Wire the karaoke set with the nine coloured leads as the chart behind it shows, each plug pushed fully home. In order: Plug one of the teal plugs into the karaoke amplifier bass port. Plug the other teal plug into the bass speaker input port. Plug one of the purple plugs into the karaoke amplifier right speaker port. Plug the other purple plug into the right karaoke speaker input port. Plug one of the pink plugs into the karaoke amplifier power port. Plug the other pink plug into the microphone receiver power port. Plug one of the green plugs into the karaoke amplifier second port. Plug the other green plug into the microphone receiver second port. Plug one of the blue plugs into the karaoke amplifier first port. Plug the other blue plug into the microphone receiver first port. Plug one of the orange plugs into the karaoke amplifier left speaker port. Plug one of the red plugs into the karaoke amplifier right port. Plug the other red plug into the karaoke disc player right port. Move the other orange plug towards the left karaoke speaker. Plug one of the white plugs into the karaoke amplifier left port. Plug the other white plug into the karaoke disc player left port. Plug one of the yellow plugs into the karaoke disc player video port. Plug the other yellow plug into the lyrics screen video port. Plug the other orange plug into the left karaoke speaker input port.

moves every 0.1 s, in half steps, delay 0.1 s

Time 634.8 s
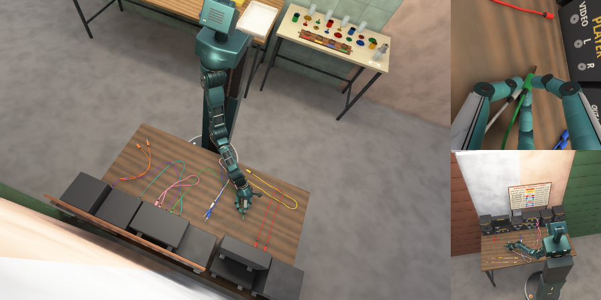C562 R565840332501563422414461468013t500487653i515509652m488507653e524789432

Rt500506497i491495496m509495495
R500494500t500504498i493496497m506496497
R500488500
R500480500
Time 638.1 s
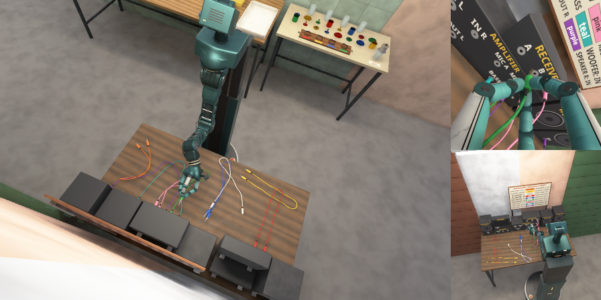C562 R479792339463530412414453519008t500489651i513507651m490506651e505795449

R463530475t500514492i480488486m517489488
R480526480t500515491i478487485m518488487
R493514488t500514492i480488486m517489488
Rt500513493i481489487m516490490
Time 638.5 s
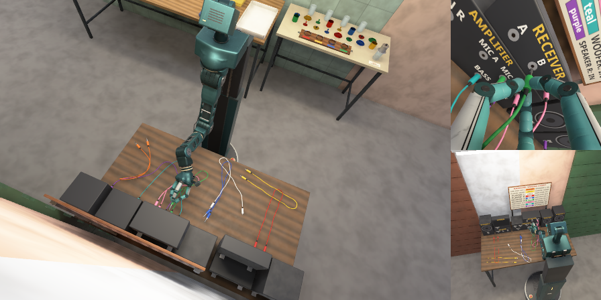C562 R469798334460528413415452523008t500489651i513507651m490506651e503794446

Rm516490490
Rm516490490
Rm516489490
R498498496496500502500m516489490
R497498493495502502500m516489490
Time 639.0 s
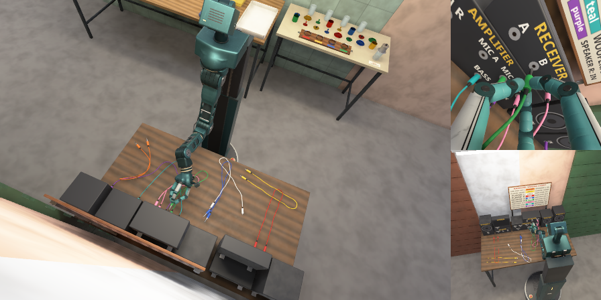C562 R469799333460527412415452524008t500489651i513507651m490506651e503794445

R497500493m516489489
R498500495m516489489
R497500493m516489490
R496500491m515489490
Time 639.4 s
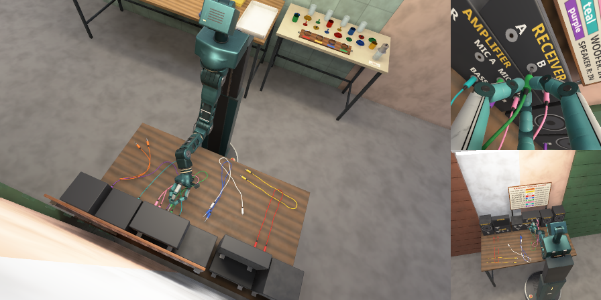C562 R468798332459525412416452525008t500489651i513507651m490506651e503794445

Rm515489490
Rm515489490
Rm515489490
Rm515489490
R499500498m515489490
R499498494i480488487m515489490
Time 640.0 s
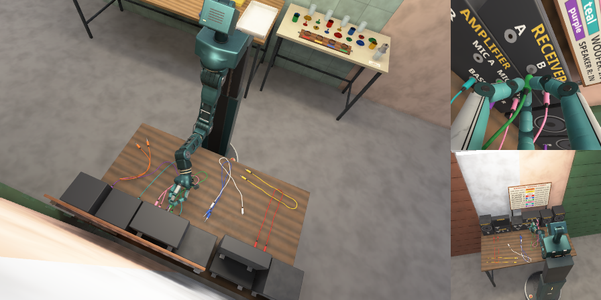C562 R468798331459525412416452525008t500489651i513507651m490506651e502794444

R499498492m515489490
R497498493m515489490
R497498493m515489490
R494500492m515489490
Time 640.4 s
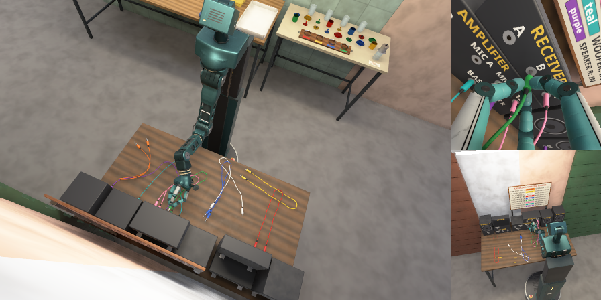C562 R467798329459525412416452525008t500489651i513507651m490506651e502793443

R496500491t500514492i479488485m516488488
R495500489t500516491i477486483m519487486
R494500487t500518489i474485480m521485484
R494500485t500519488i473484479m522485483
